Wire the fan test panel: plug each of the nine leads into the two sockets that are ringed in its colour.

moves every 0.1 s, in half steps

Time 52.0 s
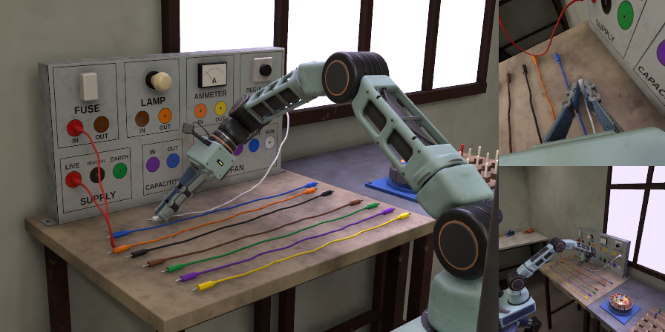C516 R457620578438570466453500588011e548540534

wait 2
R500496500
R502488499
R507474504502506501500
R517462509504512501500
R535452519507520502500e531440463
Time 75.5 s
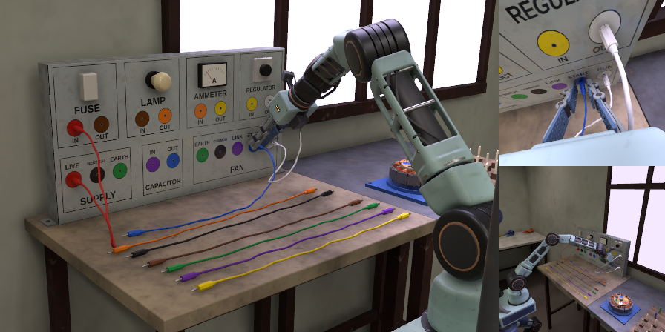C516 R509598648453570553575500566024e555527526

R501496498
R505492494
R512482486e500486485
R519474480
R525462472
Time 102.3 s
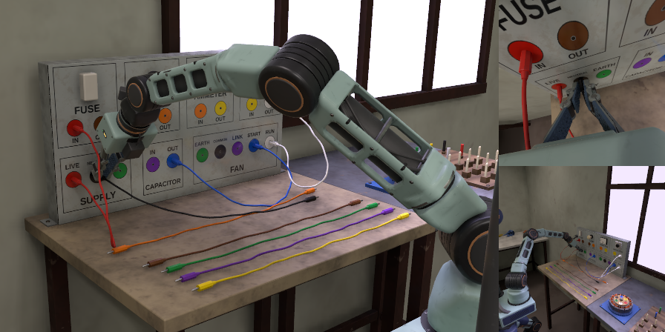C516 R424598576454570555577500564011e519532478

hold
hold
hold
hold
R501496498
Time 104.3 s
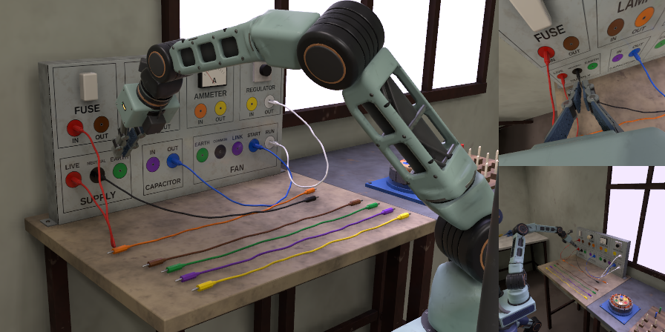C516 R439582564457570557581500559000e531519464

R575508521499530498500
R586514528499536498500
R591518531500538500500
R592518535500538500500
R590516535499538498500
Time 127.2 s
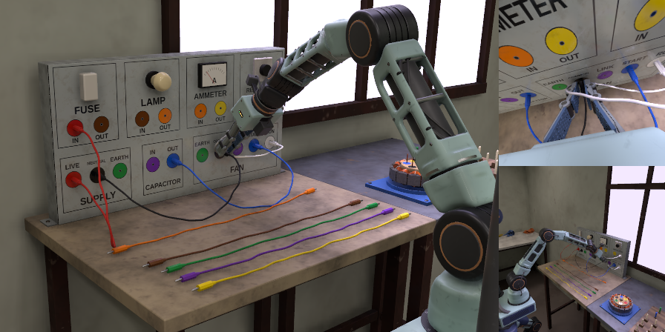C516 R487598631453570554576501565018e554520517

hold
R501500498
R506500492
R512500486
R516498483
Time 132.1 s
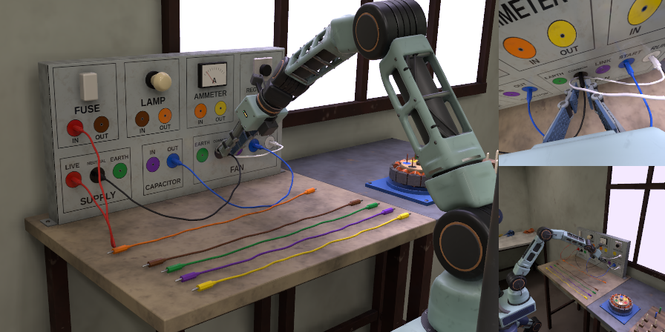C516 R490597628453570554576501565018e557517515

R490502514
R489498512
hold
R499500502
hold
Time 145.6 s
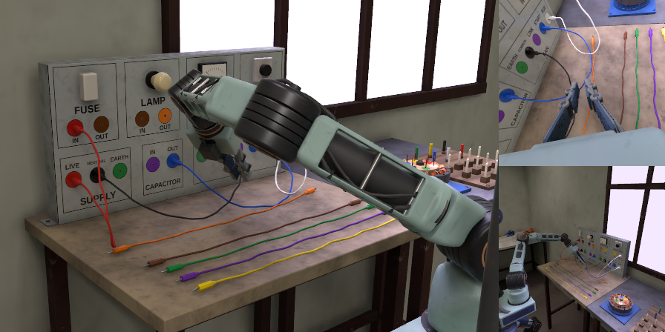C516 R496599582533571563589500454016e510546459

R498546488498530501500
R500540494499524498500
R499526498500514500500
R499516498
hold
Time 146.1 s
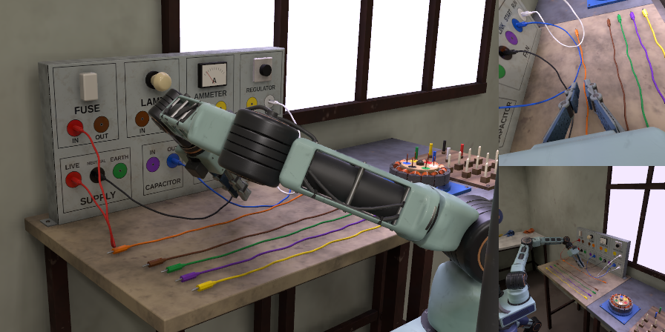C516 R496608580544571556579500438016e505555463

hold
hold
hold
hold
R498512501
R498524501500498500500
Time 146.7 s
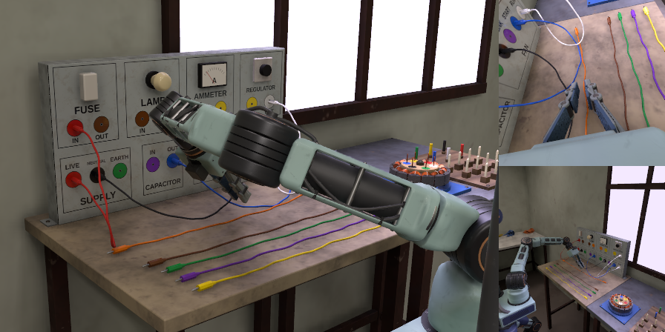C516 R495610580543571556579500439016e505555463

R498538501499498498500
R499544498
R500538500
R500528500
R500516500e496514495
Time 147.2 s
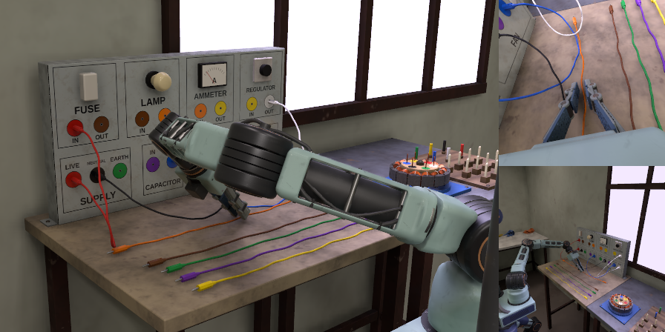C516 R495619580543571556579499439016e503559463

R500510500
hold
hold
R500506500498498501492
R500506500498498501492
R500506500500500500486
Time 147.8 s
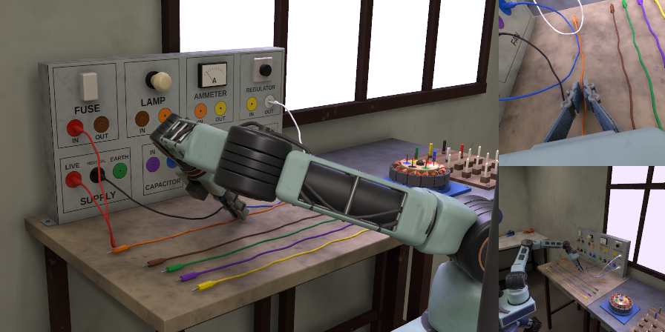C516 R495620580543571556580500440005e503560462

hold
hold
hold
hold
hold
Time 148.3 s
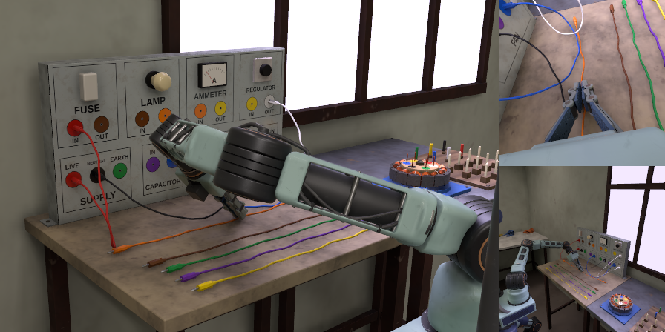C516 R495620580543570556580500440003e503560462

R501498496
R507490488
R517480474
R524476463
R531480457
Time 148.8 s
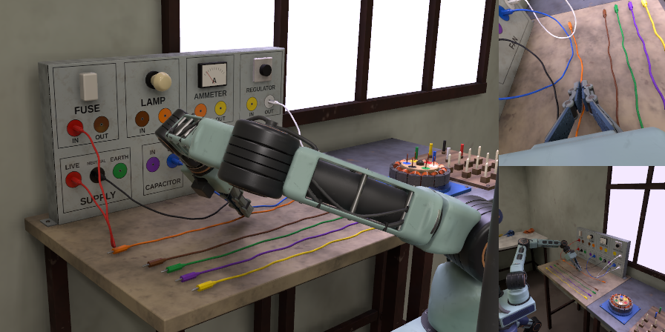C516 R499616574542571557580500440003e505557456

R532484453
R534486452
R534488452
R534492452
R534492452
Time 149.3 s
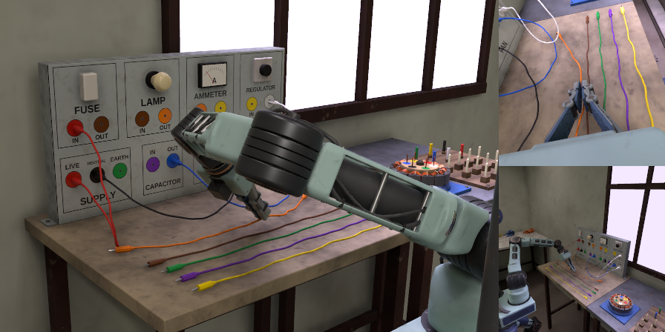C516 R508613561542571557580500440003e511551442

R534494452
R534496452e525496453
R533498450e525498453
R533500450e528496454
R535502452e530494455
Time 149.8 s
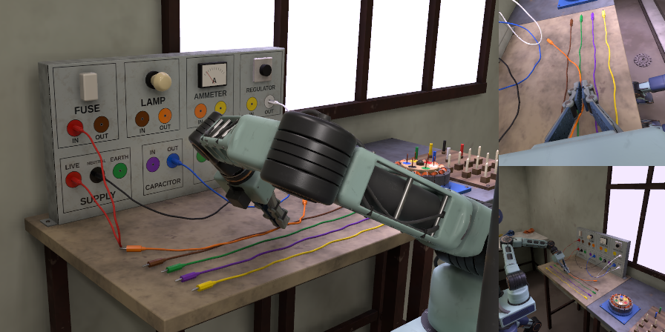C516 R516612549542571557580500440003e519549428

R534502452e531496459
R534504452e533498457
R534508452e533502457
R532512455e532504461
R529514458e529506466
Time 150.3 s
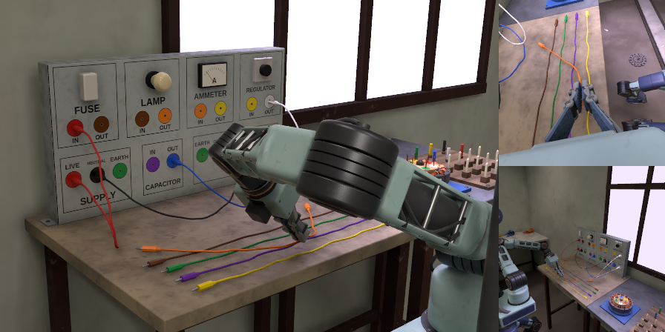C516 R526614535542571557580500440003e528548416

R522514468e520506477
R511514482e509506487
R505510494
R502504499
hold
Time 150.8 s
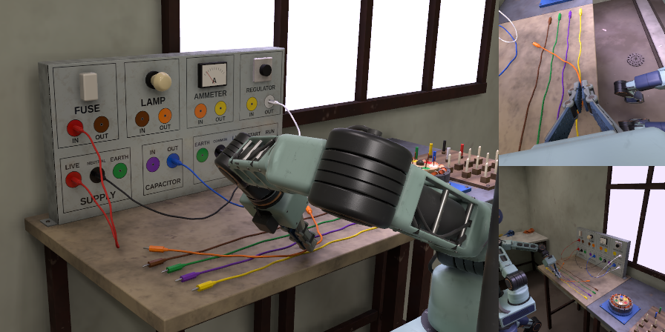C516 R528616531543571556580500440003e531549412

hold
hold
hold
hold
R500500500500500500521
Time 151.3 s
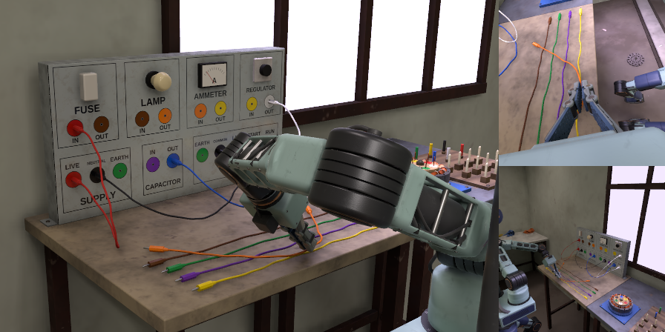C516 R528616531543571556580500440003e531549412

hold
hold
hold
hold
hold
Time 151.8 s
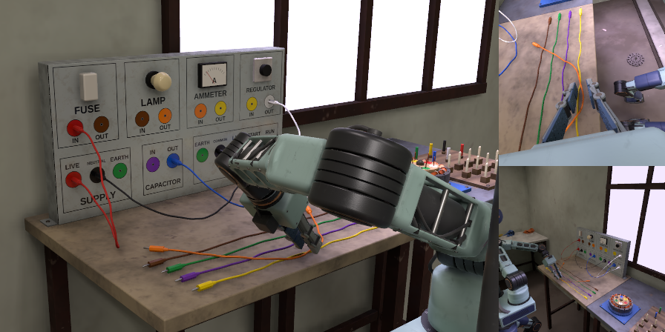C516 R528616531543571556580500440024e531549412

R500498500
R500494500
R498488501
R495476510500498500500
R488464522500494500500
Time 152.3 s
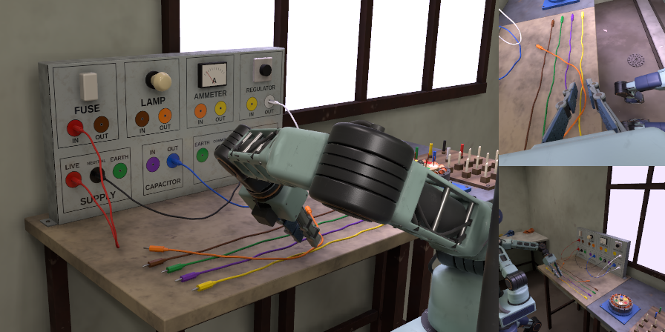C516 R528612533542571557580500441024e532548413

R477454547500486500500
R464450567500480500500
R460452581500478500500
R458460590500476500500
R465478597500474500500
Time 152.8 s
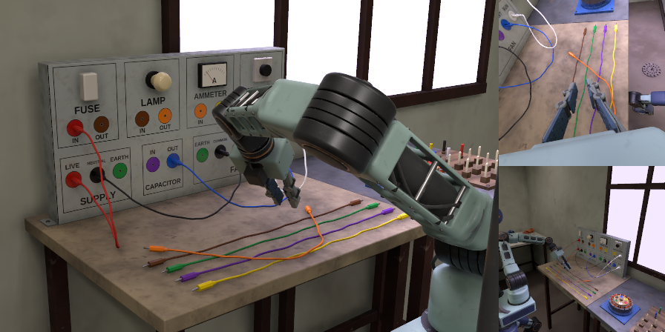C516 R519601551532571562589499455024e528538426

R472496601501472502500
R482502606502470501500
R494504604502468501500
R521510596501464502500
R550516583501462502500
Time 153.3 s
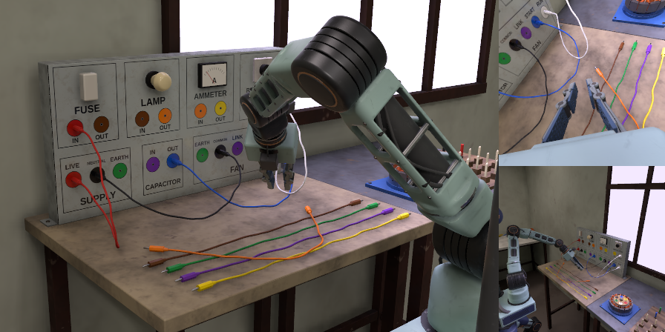C516 R519601581511571569599499484024e529524450

R573522561501462502500
R582526544501466502500
R569526527501472502500
R545522516500480500500
R519516509502490499500
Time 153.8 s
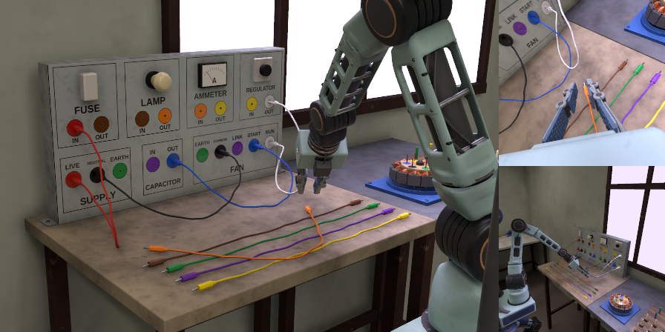C516 R535607590494571570600500509024e553506471

R506512506
R499508502500500500500
hold
R500500500
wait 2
R500510500
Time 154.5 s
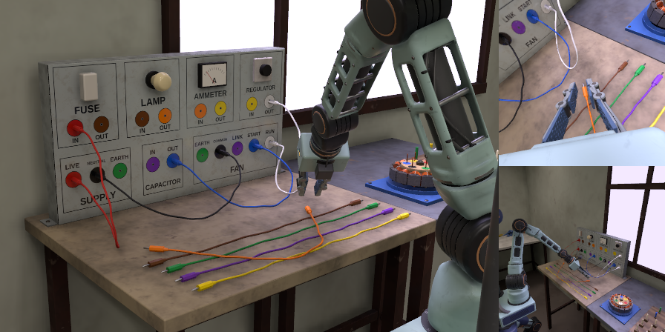C516 R536609591493571570600500510024e554506473

R500524500500498500500
R502536501
R502538501
R500534500
R499526498
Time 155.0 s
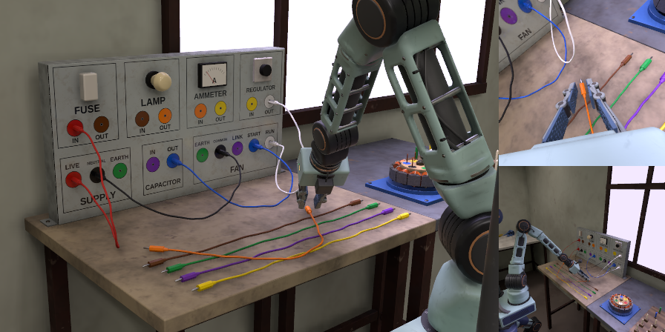C516 R536617591493571570599500511024e551507479

R499516498
R500508500
hold
hold
R500504500500498500476
hold
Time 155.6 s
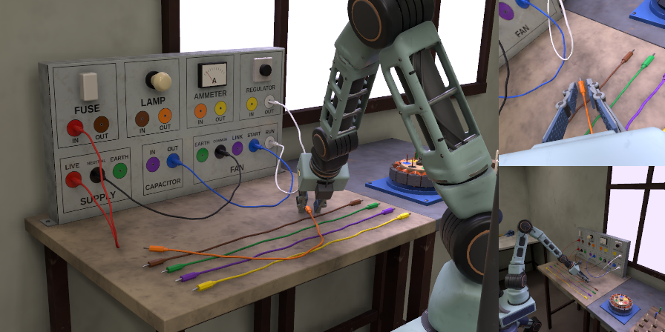C516 R536619591492571570599500511023e550508480

R498504501498500501500
hold
hold
hold
hold
hold
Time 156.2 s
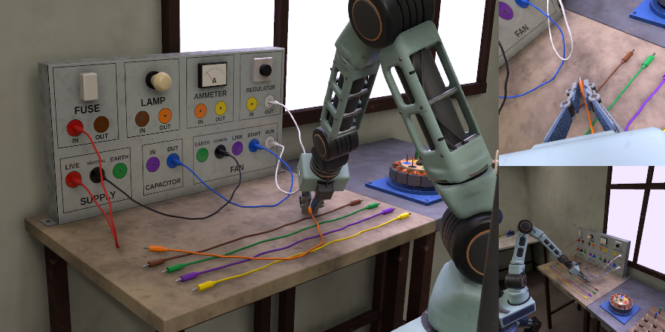C516 R536620591492571570599500511011e550508480

R498496499
R498490499
R495476504500498500500
R484464509500494500500
R465452517500490500500
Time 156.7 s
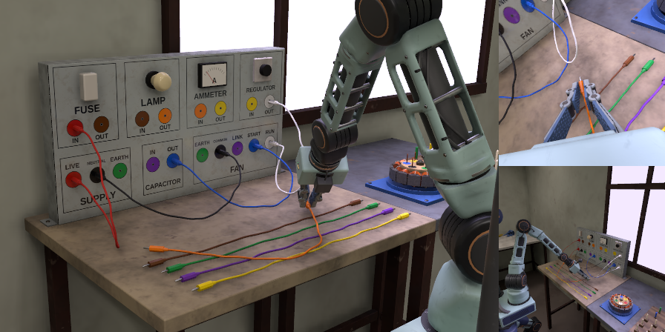C516 R534615592491571570599500513011e553506478

R445444525500486500500
R432438529502482499500
R430436530502480501500
R430434530501480502500
R431432527501478502500
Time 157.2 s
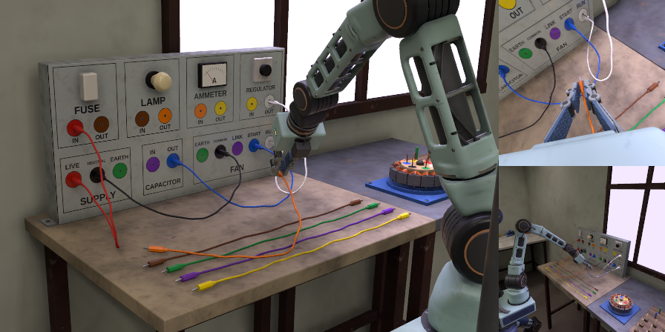C516 R517598600480571567596500528011e559504481

R434428522501478502500
R438422517502478501500
R440420510502476501500
R438420510501476502500
R434426518501476502500
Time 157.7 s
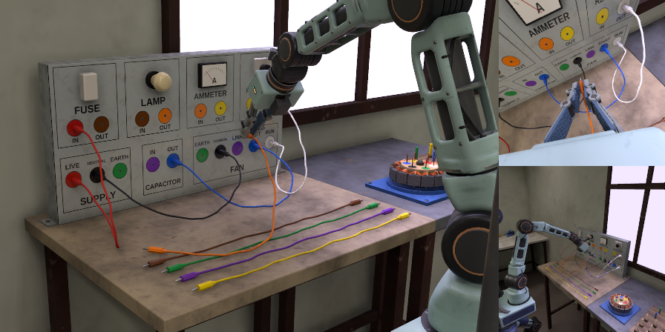C516 R500577604466571562588500548011e564504486

R428440526500476500500
R426460537501476502500
R428480545501478502500
R448502543502486501500
R468514531
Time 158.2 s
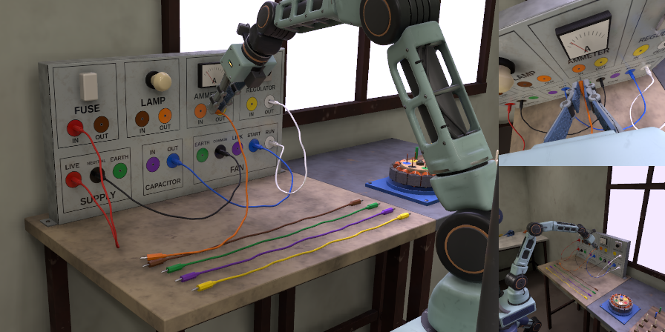C516 R482569614455571554577500564011e556510500

R484512517
R492508509
hold
R499502502
hold
